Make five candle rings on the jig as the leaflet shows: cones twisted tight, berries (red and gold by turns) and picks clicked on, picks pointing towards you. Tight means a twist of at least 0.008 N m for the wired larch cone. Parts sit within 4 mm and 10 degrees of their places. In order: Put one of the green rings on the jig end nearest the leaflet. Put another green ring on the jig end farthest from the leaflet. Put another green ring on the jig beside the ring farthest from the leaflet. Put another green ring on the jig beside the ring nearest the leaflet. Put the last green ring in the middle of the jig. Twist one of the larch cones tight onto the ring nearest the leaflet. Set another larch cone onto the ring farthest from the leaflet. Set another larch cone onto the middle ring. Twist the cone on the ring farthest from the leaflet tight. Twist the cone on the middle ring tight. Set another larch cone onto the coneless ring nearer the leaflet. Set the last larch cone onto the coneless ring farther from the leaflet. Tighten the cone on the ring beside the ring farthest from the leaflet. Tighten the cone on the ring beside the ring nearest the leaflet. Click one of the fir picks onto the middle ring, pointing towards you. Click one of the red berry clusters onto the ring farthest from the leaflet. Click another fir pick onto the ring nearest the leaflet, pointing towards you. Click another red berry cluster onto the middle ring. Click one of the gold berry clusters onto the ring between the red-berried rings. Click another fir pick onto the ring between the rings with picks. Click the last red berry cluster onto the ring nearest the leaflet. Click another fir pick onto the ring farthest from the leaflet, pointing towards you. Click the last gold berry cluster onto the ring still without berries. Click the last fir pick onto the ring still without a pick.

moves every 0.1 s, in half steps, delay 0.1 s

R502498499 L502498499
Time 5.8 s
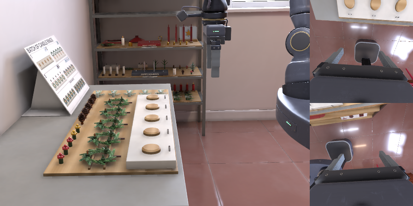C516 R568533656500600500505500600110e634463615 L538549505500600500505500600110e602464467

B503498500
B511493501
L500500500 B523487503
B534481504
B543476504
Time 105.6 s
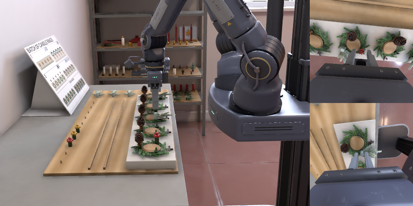C516 R500589612500600500600500497021e542467628 L499589562500600499502501600035e528474518

R486456517500478500500 L468448484
R475476536500458500500 L442470474
R461492555500436500500 L411494459
R452502568500422500500 L393510448
R445506578500412500500 L381518442
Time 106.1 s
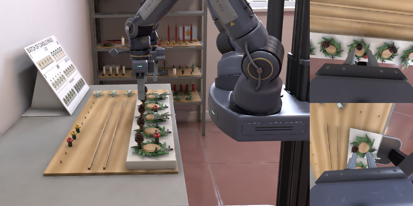C516 R493581621500600500594500533030e546466635 L484581555501600499502501600038e529473512

R445508580500406500500 L378518441501500502500
R445510580501404502500 L378518441
R445514580501404502500 L378520440
R448524574500412500500 L381520442e438574489
R455534565500424500500 L390522447
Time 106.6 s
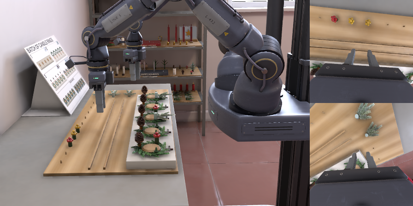C516 R478585642500600500538500592030e538473646 L452586539501600500502500600038e514487508

R467544548501444502500 L409528456
R480546529501464502500 L433532469
R491540515500482500500 L463532482
R498526505500494500500 L486526493
R502512499 L499514498
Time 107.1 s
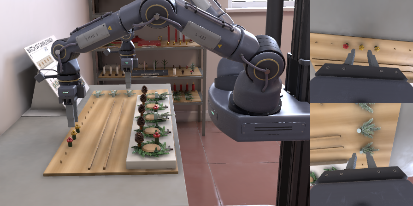C516 R471596651501600500502500600030e529483653 L434594530501600500502500600038e502504508

L502504499
hold
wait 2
R504508498 L503514503
R503518497 L503528503
R504526498 L503536501
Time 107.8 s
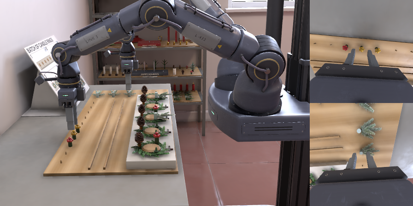C516 R471597651500600500502500600030e528484653 L433596530500600500502500600038e502505508

R502524499501500502478 L502532499501500502473
R502516499 L503522501
R502506499 L502510499
hold
hold
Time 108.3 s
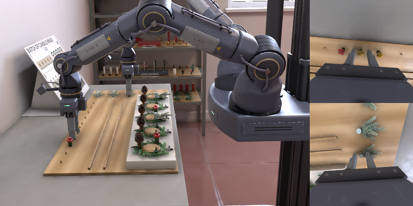C516 R471603651500600500502500600020e525486653 L434604530500600500502500600029e500508508

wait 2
R502498499500500500497
R502498499500500500497
R500498500500500500497
R500498500500500500497
hold
R502490499 L502492499
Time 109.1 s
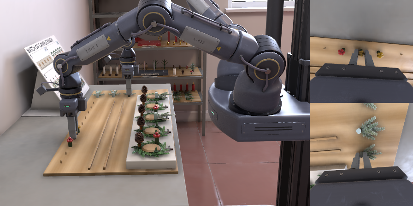C516 R471603651500600500502500600011e525486653 L433604530499600500502500600020e500508508

R502474499 L502480499
R504448494500502500500 L511466499
R506422489500506500500 L524458500
R513412470500518500500 L545456497
R522416443500534500500 L568456495
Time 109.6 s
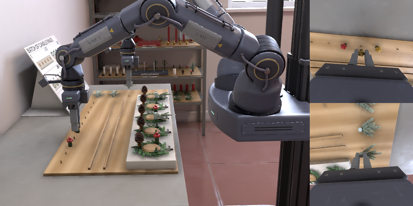C516 R472590649500600500505500600011e531481652 L437597531499600500502500600020e503503507

R533434414500552500500e539460465 L586458496
R541452389500568500500 L599458496
R546474380500576500500 L604458496
R549488372499580498500 L608458495
R549498372499580498500 L608460496
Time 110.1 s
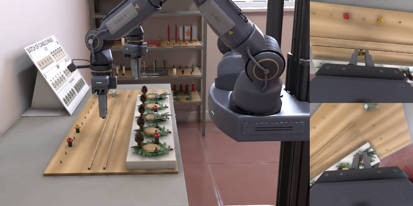C516 R482577624499600501557500582011e541470641 L461586530499600500502500600020e518484502

R550504369500582500500 L609462498e574448475
R549506376500580500500 L606472495
R546504380498576501500 L601484495
R541506393498568501500 L589500497
R534508412500556500500 L572518498
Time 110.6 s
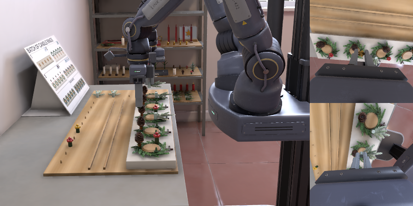C516 R495578591500600501597500525011e542466624 L488579529499600500502500600020e538470496

R525520436500542500500 L555534499
R514536467498522501500 L533542500
R506544489498510501500 L516540501
R502536499 L505530502
R503524501 L503518501
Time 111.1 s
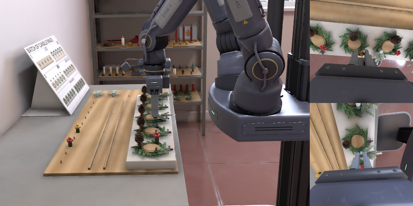C516 R499586579500600501600500498011e540468611 L498588529500600500502500600020e539470497

hold
hold
L502498499
hold
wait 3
R500504500500502500500 L505506502
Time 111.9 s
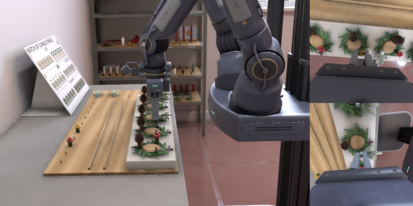C516 R499588579500600500600500499011e538469609 L498590529499600500502500600020e537470497

R500510500500506500500 L510512502
R500514500 L507514501
R501516502 L504514500
R501516502 L503518501
R503518501 L501520502
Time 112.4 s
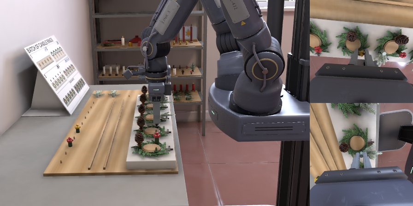C516 R499592579500600501600500496011e536470608 L499593529499600500502500600020e535471498

R502516499 L503520501
R503514501 L503524501
L502526499
R501512502 L502520499
R501506502 L502506499
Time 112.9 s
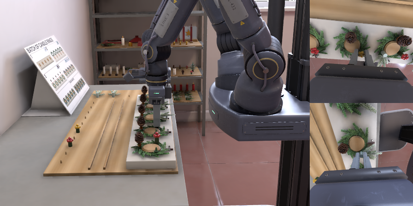C516 R499593579500600500600500496011e534471606 L499595529499600500502500600020e533472500

R501498502 L502494499
R501494502 L502488499
R501490502 L502484499
hold
hold
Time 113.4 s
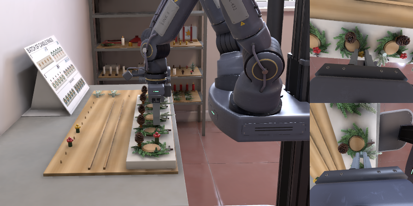C516 R499592579500600500600500496011e535471607 L499593529499600500502500600020e535472499

hold
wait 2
R503502501 L503506501
R503506501500500500510 L503512501500500500515
R501506502500500500508 L503510501
L503504501
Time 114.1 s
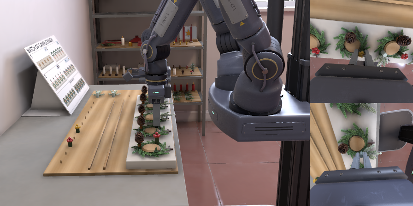C516 R499593579501600500600499496011e535470607 L499595529499600500502500600020e534472499

hold
R502500499
hold
L500500500
hold
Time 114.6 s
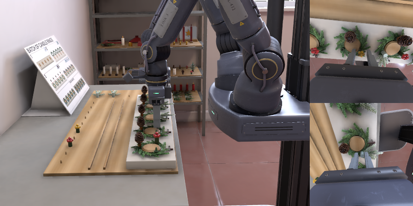C516 R499593579500600500600500496019e535471607 L499595529500600500502500600035e533472499

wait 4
R503500501
hold
hold
hold
R501492502 L503482501
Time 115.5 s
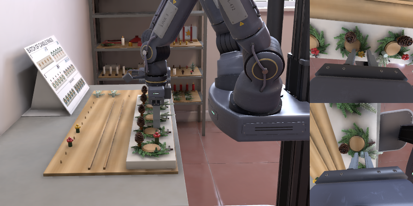C516 R499593579500600500600500496019e535471607 L499595529500600500502500600035e533472499

R501484502 L503462501500500500503
R503474501 L501442502
R503468501e515488519 L496432500
R503466501e516490521 L474442496
R501470502 L449462490
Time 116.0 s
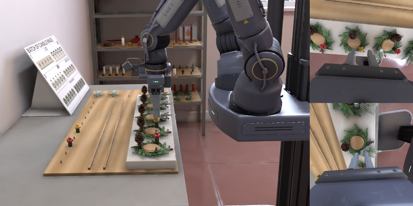C516 R499588579500600500600500496019e538469609 L499585529499600500502500600038e542469496

R500478500 L417488483
R502484499 L392504479
L379518476
L376522475
L372526475
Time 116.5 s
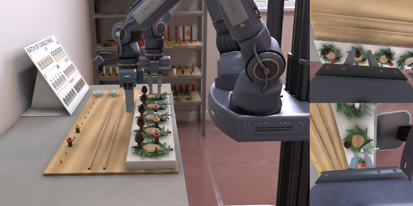C516 R499583579500600500600500496019e541467612 L476582524500600500502500600038e531475496

L375524476e418574504
L380524478
L386524477
L408526483
L430530486
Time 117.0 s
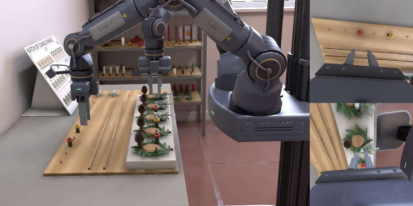C516 R499583579500600500600500496019e541467612 L443588517500600500502500600038e510494498

L462530493
L486526498
L498514501
hold
hold
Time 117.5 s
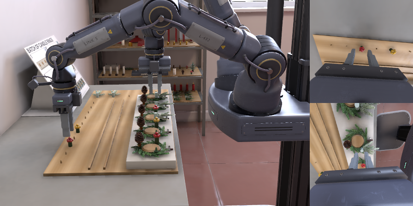C516 R499583579500600500600500496019e541467612 L433595515500600500502500600038e503505500

hold
hold
L503512503
L504526505
L503534503
L503532501500500500473
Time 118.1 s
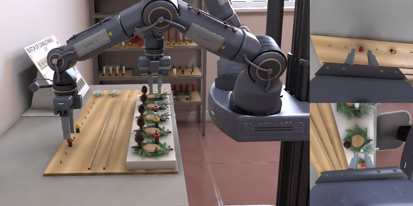C516 R499583579500600500600500496019e541467612 L433598516500600500502500600038e503506500

L503522501
L503510501
hold
hold
hold
